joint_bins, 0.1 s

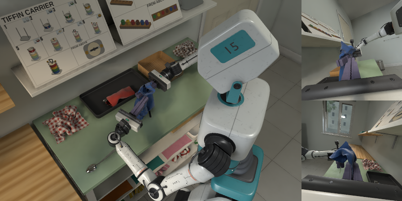R joints 80 61 -99 113 24 15 -128, 501 -45 971, 40 91 -10, 92 -40 0, 3. L joints 30 15 -25 81 -57 75 -84, 460 -38 964, -14 -97 19, -99 12 -9, 2. Torso joints 289. Base. Camera 51 764 1942, 29 -61 -74, -90 -43 0

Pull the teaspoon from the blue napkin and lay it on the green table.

129 128 127 127 128 129 129 7 128 128 128 128 128 128 128 0 128 128 128 128
